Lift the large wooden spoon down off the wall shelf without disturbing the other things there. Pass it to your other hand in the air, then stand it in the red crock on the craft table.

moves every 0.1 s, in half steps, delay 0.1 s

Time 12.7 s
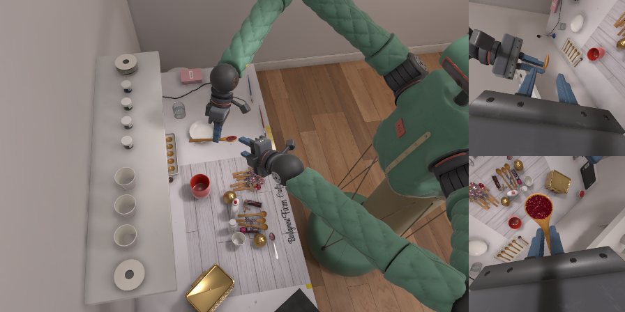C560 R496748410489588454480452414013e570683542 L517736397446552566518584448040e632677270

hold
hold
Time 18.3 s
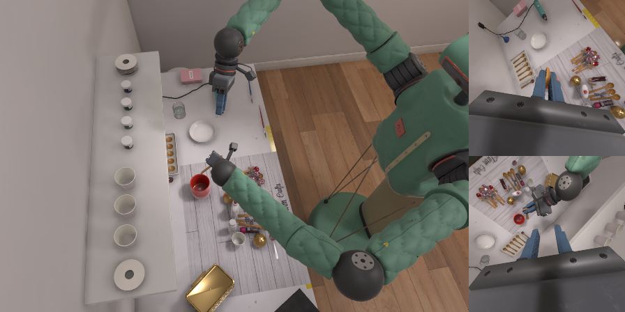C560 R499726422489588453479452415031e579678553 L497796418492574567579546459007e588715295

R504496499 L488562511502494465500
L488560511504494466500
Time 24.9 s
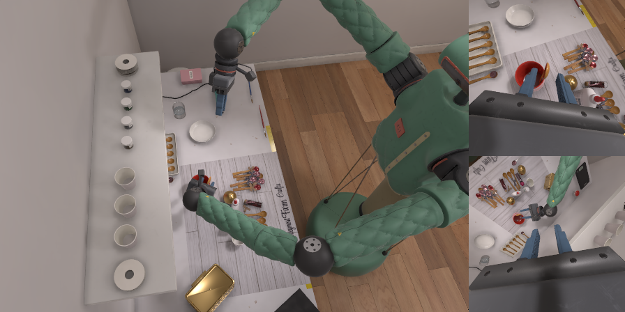C560 R499726422489588453479452415031e579679552 L484842417517570569593511465038e574755316

L494428460e502480494
L496436467e503484497
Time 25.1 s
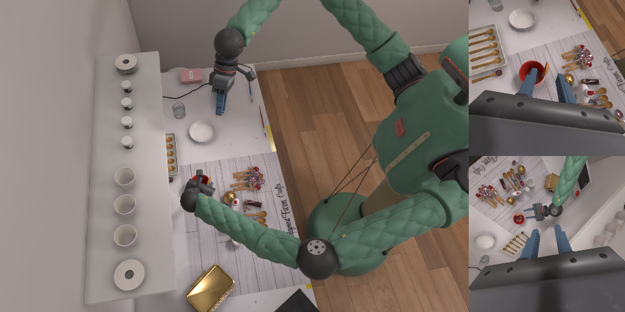C560 R499726422489588453479452415031e579679552 L483835412517570569593511465038e575750312

L497452476e498492506
L499470483500500500500
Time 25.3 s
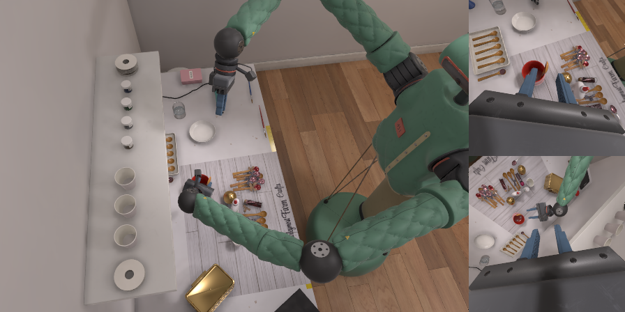C560 R499726422489588453479452415031e579678552 L482828409517570569593511465038e576746310

hold
L503494499
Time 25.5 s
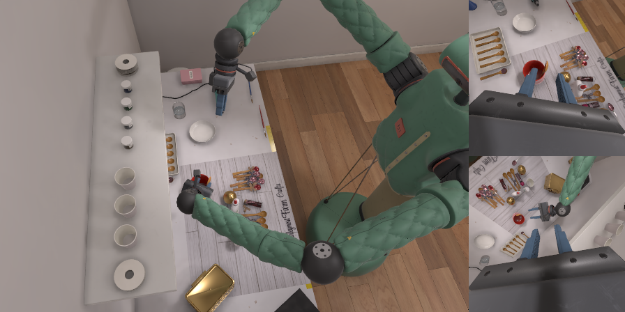C560 R499726422489588453479452415031e579679552 L481826408517570569593511465038e576744309

hold
hold
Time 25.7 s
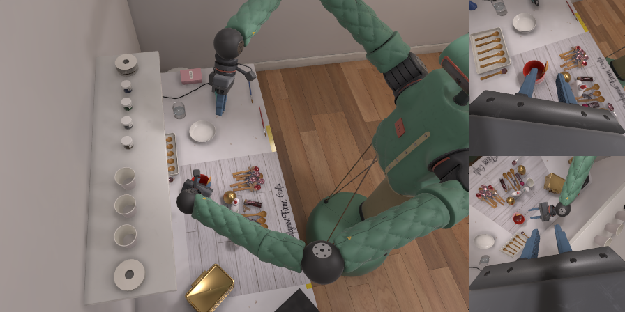C560 R499726422489588453479452415031e579678552 L481826408517570569593511465038e576743309

hold
hold
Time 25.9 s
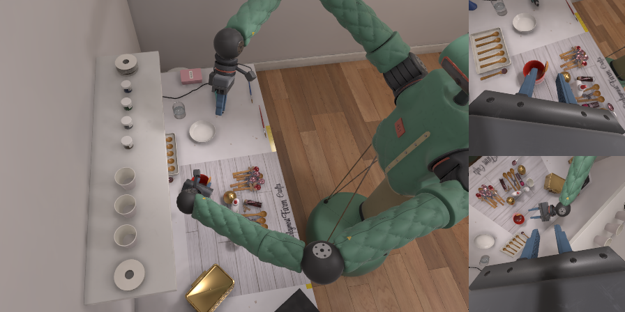C560 R499726422489588453479452415031e579678552 L481826408517570569593511465038e576743309

hold
hold
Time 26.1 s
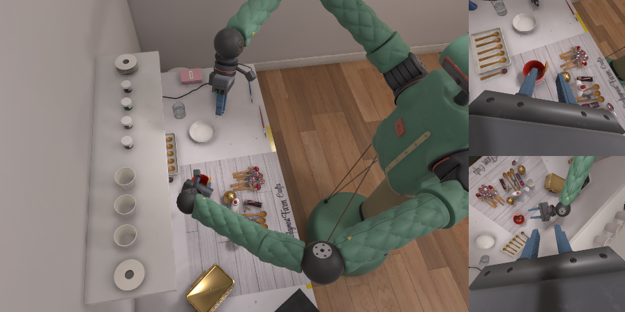C560 R499726422489588453479452415031e579678552 L481826408517570569593511465038e576743309

hold
hold
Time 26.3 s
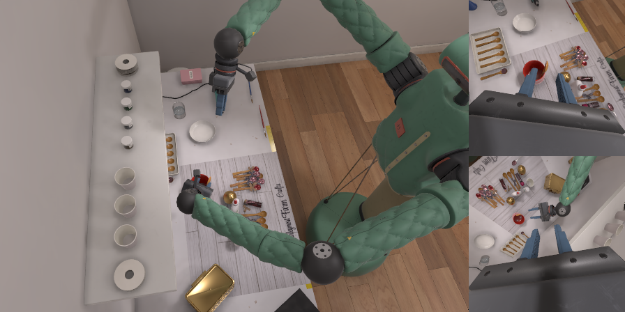C560 R499726422489588453479452415031e579678552 L481826408517570569593511465038e576743309

done
